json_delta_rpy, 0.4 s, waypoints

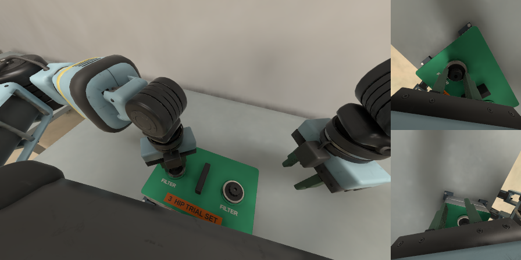R 352 -170 1001, 0 0 -100, -94 -34 0, 40. L 329 112 943, -1 0 -100, 53 -85 0, 36. Base. Camera 194 19 1287, 61 15 -78, 25 -97 0

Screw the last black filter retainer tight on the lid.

{"right": {"position": {"x": 0.0, "y": 0.0, "z": -0.1}}, "left": {"position": {"x": -0.1, "y": 0.1, "z": 0.0}, "rotation": {"roll": 0.0, "pitch": 0.0, "yaw": 21.0}}}
